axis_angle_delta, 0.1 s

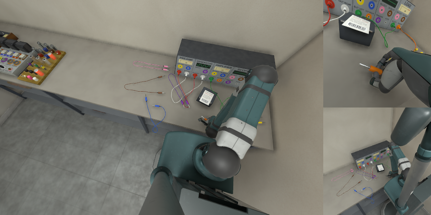R 368 -64 865, 19 24 -95, 78 -63 0, 3, tips 18 34 106, 19 58 107, 7 45 63. Base. Camera -2 189 1756, 40 11 -91, 26 -96 0

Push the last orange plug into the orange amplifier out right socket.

position: 0.9 -0.1 2.7; rotation: 0.68 0.19 -0.71 2.8; gripper: 0.0; thumb: 0.1 1.6 -0.8; index: 0.2 -1.5 -0.9; middle: 0.0 0.0 0.0
base: 0.0 0.0 0.0
